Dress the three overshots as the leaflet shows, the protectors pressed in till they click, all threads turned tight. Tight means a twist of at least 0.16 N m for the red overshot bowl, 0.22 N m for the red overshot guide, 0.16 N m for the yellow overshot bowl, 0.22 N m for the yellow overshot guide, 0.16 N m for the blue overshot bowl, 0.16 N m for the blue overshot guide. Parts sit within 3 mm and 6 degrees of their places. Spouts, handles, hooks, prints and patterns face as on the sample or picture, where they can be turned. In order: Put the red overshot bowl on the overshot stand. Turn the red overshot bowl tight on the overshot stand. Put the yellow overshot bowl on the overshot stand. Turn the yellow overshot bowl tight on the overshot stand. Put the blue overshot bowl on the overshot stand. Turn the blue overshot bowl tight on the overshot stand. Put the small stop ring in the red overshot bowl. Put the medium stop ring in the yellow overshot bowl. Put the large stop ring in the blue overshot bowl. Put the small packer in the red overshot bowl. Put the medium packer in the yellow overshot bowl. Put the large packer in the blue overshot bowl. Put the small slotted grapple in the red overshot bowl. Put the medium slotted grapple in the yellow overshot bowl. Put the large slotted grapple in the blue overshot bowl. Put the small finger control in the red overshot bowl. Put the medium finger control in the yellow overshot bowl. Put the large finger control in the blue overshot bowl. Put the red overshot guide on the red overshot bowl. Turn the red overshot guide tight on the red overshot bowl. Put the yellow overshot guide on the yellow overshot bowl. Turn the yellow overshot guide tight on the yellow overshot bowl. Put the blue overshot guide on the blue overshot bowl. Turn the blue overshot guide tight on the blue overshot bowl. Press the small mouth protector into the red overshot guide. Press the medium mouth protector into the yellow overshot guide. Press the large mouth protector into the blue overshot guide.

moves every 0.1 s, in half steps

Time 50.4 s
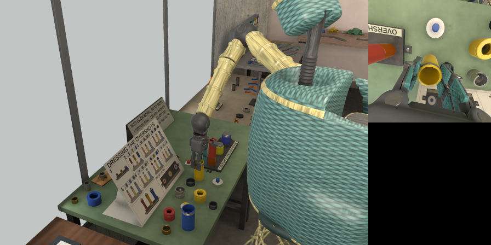C528 R518743592500600500446500416045e574603660

R496464503
R488444521500496500500e533460500
R480434543500492500500e547458503
R470444567500490500500e552466506
R467464586500486500500e549482509
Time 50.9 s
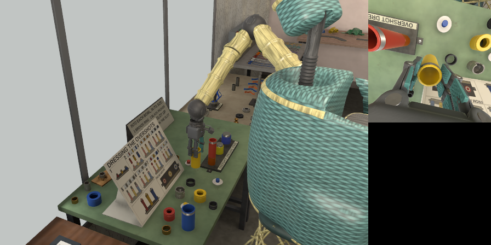C528 R513730603500600500451500413045e583594660

R471478595500484500500e549496513
R478478598500484500500e552500515
R496478596502484500500e558502515
R512476595502484500500e568502516
R533478589500484500500e580502515
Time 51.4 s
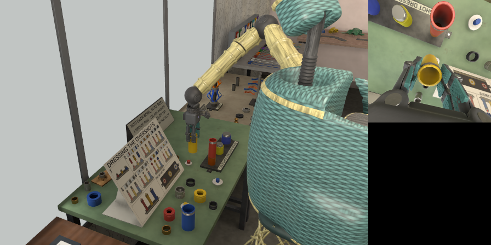C528 R511724629500600500465500406045e599594664

R552478580500484500500e594504515
R571478564502484500500e604504513
R584480547502484500500
R594484533500484500500
R596488522500484500500
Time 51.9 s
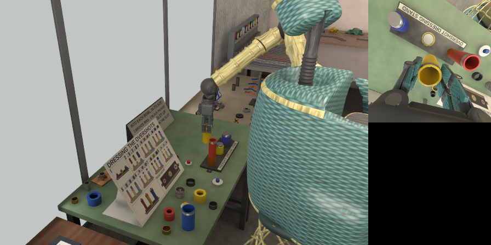C528 R532720644499600500480500402045e627595667

R592492513500486498500e615524496
R581494507502488498500
R559498501
R534496498500498500500
R514496497
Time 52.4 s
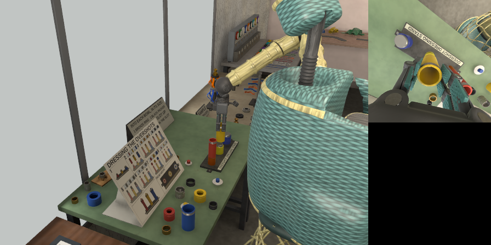C528 R549720646499600500487500401045e651601666

R504496497
hold
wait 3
R499496496
hold
R499496496
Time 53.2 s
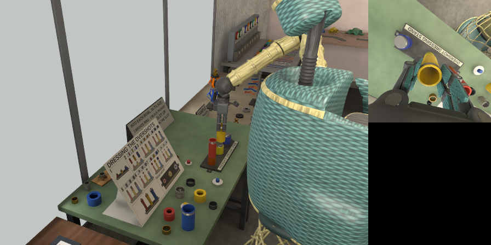C528 R549720646500600500487500401045e651601666

hold
hold
hold
R494506499500490498500
R490516502500482498500
R492520501500484500500
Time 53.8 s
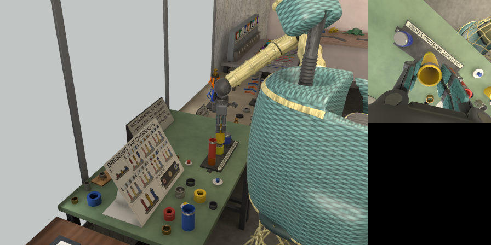C528 R548723646501600500495500400045e648601666

R498518498500488500500
R500516498e491510504
R500512498
R500506498
hold
hold
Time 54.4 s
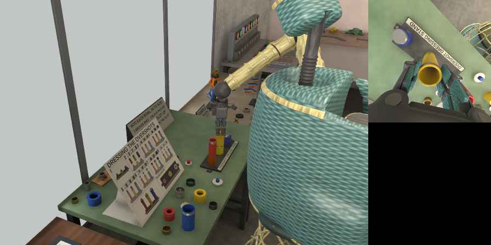C528 R548726646501600500499500400045e646602667

R500498498
R498496498
hold
R495496497
R495498497
R495500497
R495502497
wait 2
R495502497500542502500
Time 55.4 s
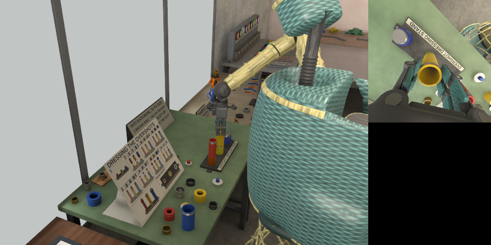C528 R548726646501600500495500400045e646602667

R495502497502584502500e500506502
R495502497502600502500
R495502497502600502500e502506502
R497502496502602502500
R497502496502602502500e498506500
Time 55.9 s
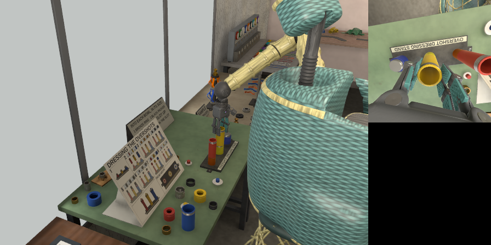C528 R548726646500600500418500443045e646603667

R497502496500604502500
R497502496500604502500e498508500
R497502496500606502500
R497502496500608502500e502510502
R495502497500606502500
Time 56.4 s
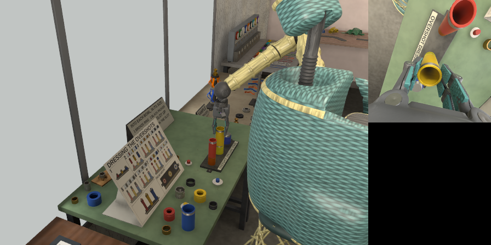C528 R548726646501600500407501536045e647604667

R497502496500604502500e504510501
R497502496500602502500
R497502496500602502500e506510501
R497502496502602502500
R497502496502602502500e504508501
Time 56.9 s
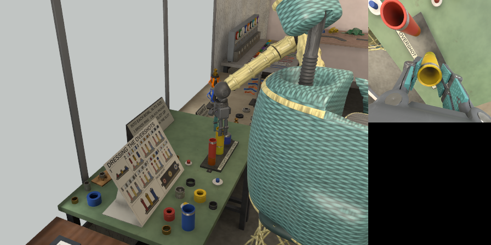C528 R548726646501600500474501597045e647605667

R496502499502602502500
R498502498502602502500e504508501
R498502498502602502500
R498502498502602502500e500508500
R496502499502602502500
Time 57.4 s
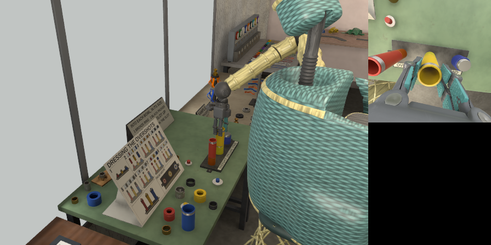C528 R548726646500600499563501578045e649607668

R496502499502602502500e498508500
R496502499502600500500
R498502498502602500500e496508501
R498502498502602500500
R498502498502602500500e500506502
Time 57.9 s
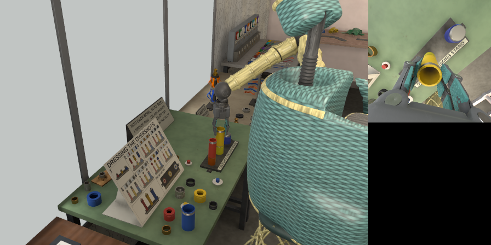C528 R548727646500600500600500496045e650608668

R498502498500602500500
R498502498500602500500
R498502498500600500500e502506502
R498502498500570500500
hold
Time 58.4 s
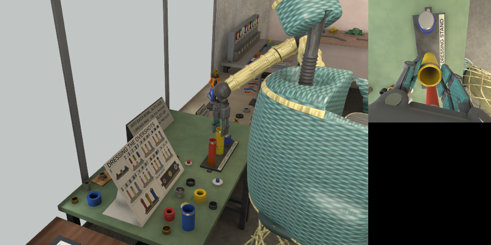C528 R548727646500600500569500428045e650610668

R498500498500506500500
hold
R500496498500500500500
hold
hold
hold
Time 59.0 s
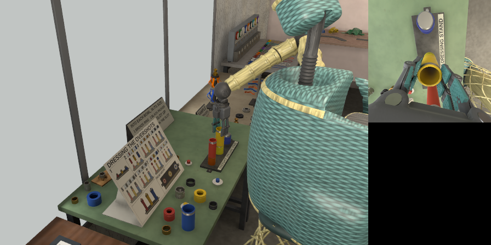C528 R548727646500600500569500427045e650610668

R498496498500500500510
R498500498500500500509
hold
hold
hold
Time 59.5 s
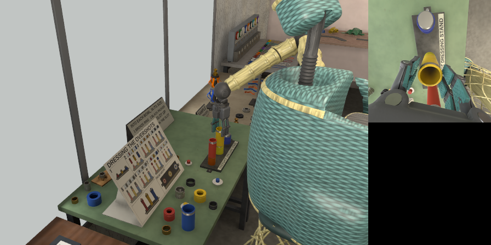C528 R547727646500600500569500427054e650610668

R502500500500474500500
R500502498500434500500
R500502498500408500500e498498500
R500500498500400500500
R500500500500398500500e496498499
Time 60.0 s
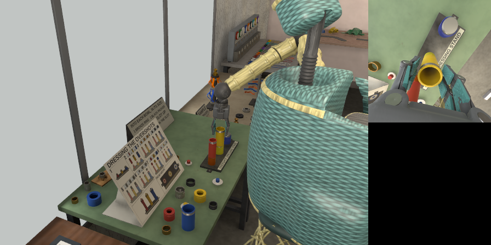C528 R547727646500600500599500488054e649609668

R500500500500398500500
R500498498500400498500e498498500
R500498498500400498500
R500500498500398500500
R498498498500398500500e500496500
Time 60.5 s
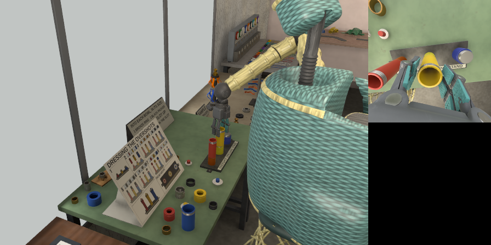C528 R547727646500600500568500573054e648607668

R500498498500400500500
R500500500500400498500
R500500500500398498500e498494500
R500500498500398500500
R500500498500400500500e500498500
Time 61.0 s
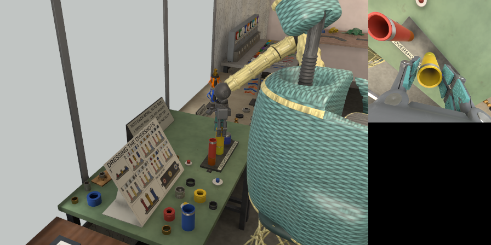C528 R548727646500600500481500598054e648606668

R500498498500400500500
R500498498500398498500e494494499
R498498498500398498500
R498500498500400500500e500498500
R500500500500400500500
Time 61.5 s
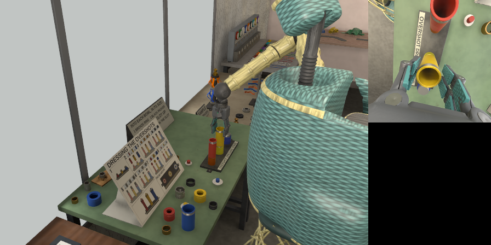C528 R547727646500600500409500542054e647604667

R502500500500400500500e502498500
R500498498500398500500
R500498498500398498500e500496500
R498498498500398498500
R500500498500398498500e498498500
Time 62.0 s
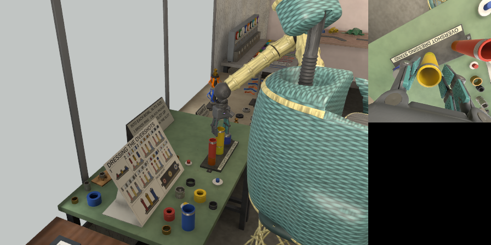C528 R547727646500600500413501451054e646603667

R500500500500400500500
R500500500498400500500e498496498
R500498498498398500500e498496498
R500500498500398500500e500500500
R500500498500412500500
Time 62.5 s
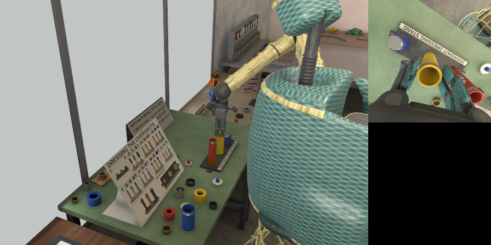C528 R548727646500600500488500401054e646602667

R500498498500450500500
R500498500500484500500
hold
R498500498500500500482
hold
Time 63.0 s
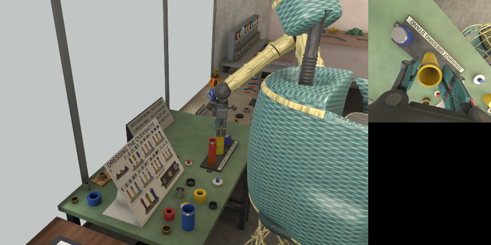C528 R547727646500600500502500400046e645602667

hold
R500498498
R500498498500514500500
R500498498500550500500e500506500
R500498498500584500500e504508501
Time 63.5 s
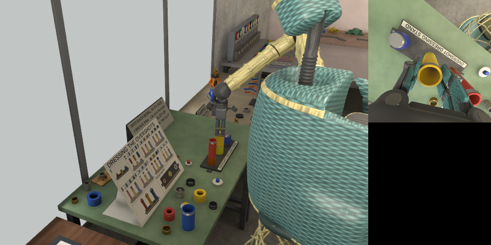C528 R547727646500600500478500403045e645602667

R500498498502600500500
R500498498502602500500e504504501
R499498496502600500500
R499500496502600500500e502506502
R499500496500602500500
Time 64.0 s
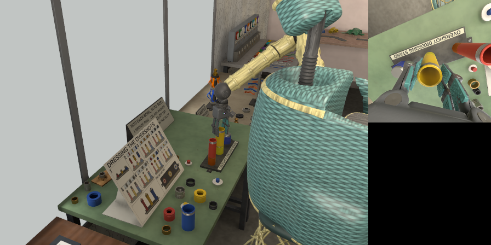C528 R548727646500600500408500461045e646603667

R499500496500602500500e504504501
R499500496500600500500
R499500496500600500500e504506501
R497500496500602500500
R497500496500602500500e504506501
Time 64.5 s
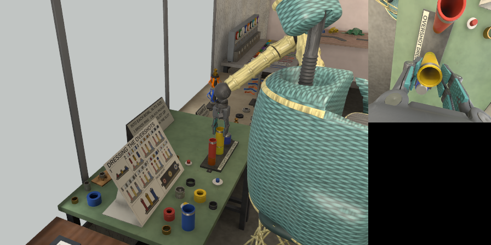C528 R548728646501600500415501552045e647604667

R497500496500600502500
R497500496502600502500e504506501
R497500496502602502500
R498500498500602502500e506508501
R498498498500600502500
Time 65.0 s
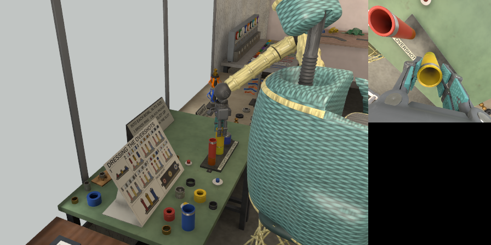C528 R548728646500600500492500600045e647606668

R498498498502600502500e506508501
R498498498502602502500
R498498498502602502500e500506500
R498498498502600500500
R498498498502600500500e502506502
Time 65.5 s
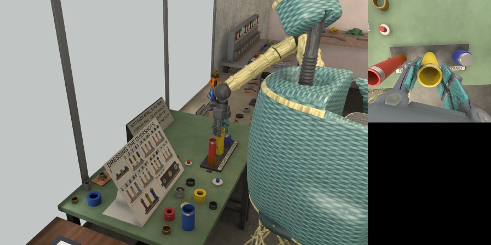C528 R548728646500600500576500565045e648607668

R498498498502602500500
R498498500502602500500
R498498500502602500500e504506501
R498498500502602500500
R498498500502600500500
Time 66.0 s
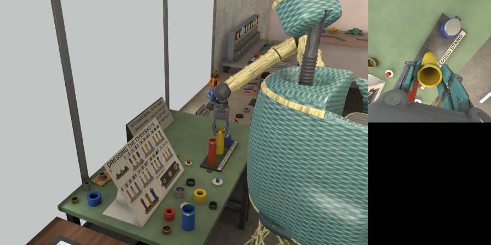C528 R548728646500600500597500477045e649609668

R498498500502600500500e504506501
R500498500502598500500
R500498500500568502500
R500498500500528502500
hold
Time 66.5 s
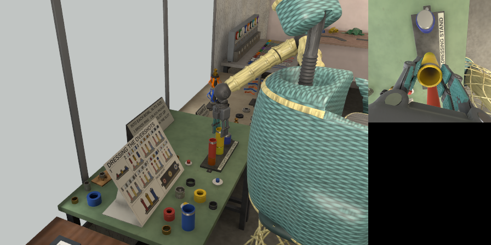C528 R547728646500600500568499427045e650610668

R500498500502500500500
hold
R500498500502500500510
R500498500502500500509
hold
R500500498500500500500
R500500498500498500500
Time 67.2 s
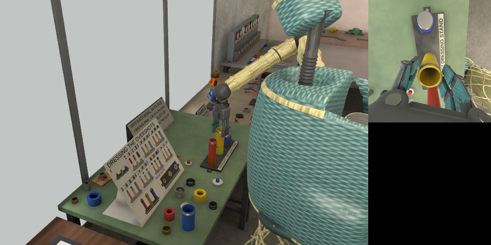C528 R548728646500600500568500427054e650610668

R500500498500466500500
R500498498500426500500e500498500
R500498498500404500500
R500500498500398500500e496496499
R500500498500398498500
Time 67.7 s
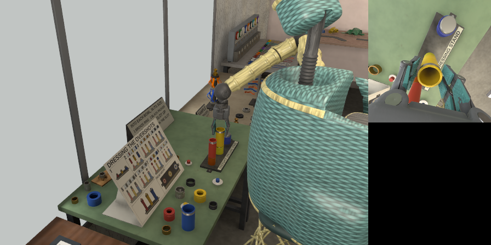C528 R547728646500600500598500483054e649609668

R500500498500400498500e498496500
R498498498500400500500
R500500498500398500500e500496500
R500500498500398498500
R500498500500400498500e494496499
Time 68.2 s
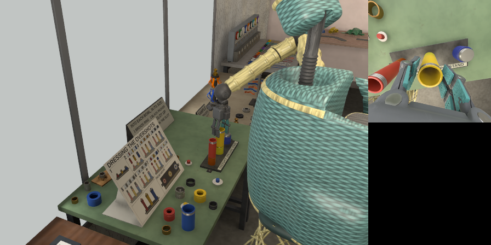C528 R548728646500600500572500569054e648607668

R498498500500400500500
R500500498500398500500e500498500
R500498498500398498500
R500500498500398498500e498496500
R498500498500398500500
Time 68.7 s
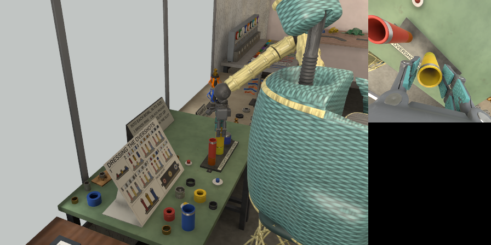C528 R547728646500600500486500599054e647606668

R500500498500400500500e502496500
R500498500500400500500
R500498500500398498500e500496500
R500498498500398498500
R500500498500398500500
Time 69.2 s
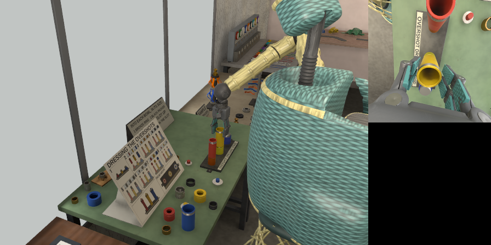C528 R548728646500600500412500547054e646605668

R500500498500400500500e500496500
R500498498500400498500
R500498500500400498500e498496500
R498498500500398500500
R500500498498398500500e498498498
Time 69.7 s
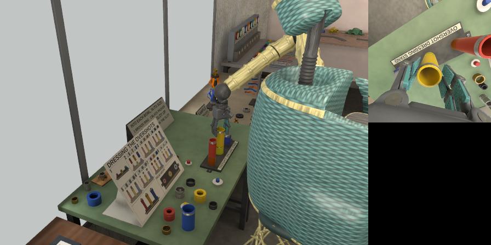C528 R548728646500600500410500456054e645603667

R500500498500400500500
R500500498500400500500e496498499
R500498498500400498500e498498500
R500498498500400498500
R500500500500418500500e496496499
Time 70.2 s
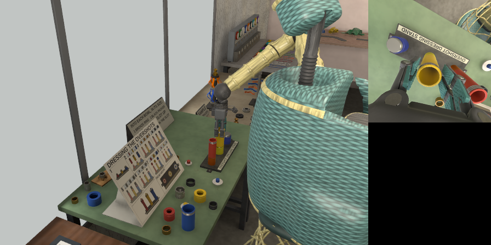C528 R548728646500600500483500402054e644601667

R500500498500456500500
hold
hold
R498498500500500500482
hold
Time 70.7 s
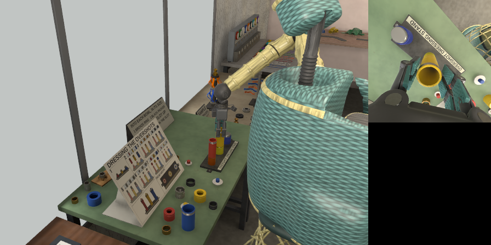C528 R548728646500600500502500400051e644601667

hold
hold
R500500498500520500500
R500500498500560500500e504506501
R500500498500590500500
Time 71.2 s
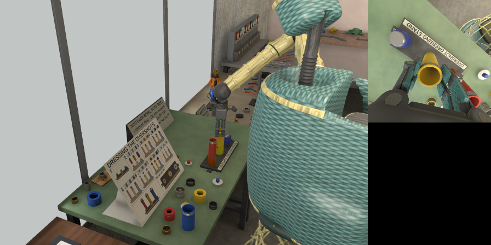C528 R547728646500600500482500402045e644602667

R500500498500600502500e506508501
R499500496500600502500
R499500496500600500500e504508501
R499500496500602500500
R499500496500602500500e504508501
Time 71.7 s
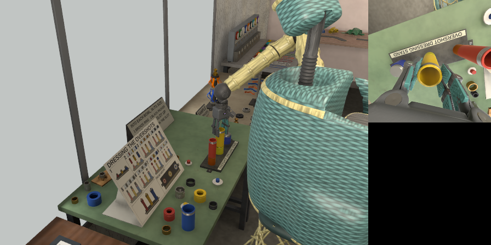C528 R548728646500600500410500456045e645603667

R499500496500602500500
R499500496500600502500e504508501
R499500496500600502500
R497500496500600502500e504508501
R497500496500602502500
